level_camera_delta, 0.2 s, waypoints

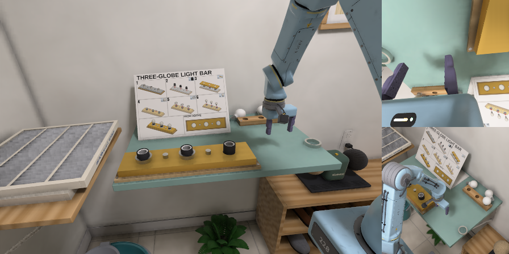R 260 334 629, -1 100 0, -98 -1 -18, 72. Camera 432, -3 43 90, 100 6 0

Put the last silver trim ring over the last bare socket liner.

R553508508501501499500
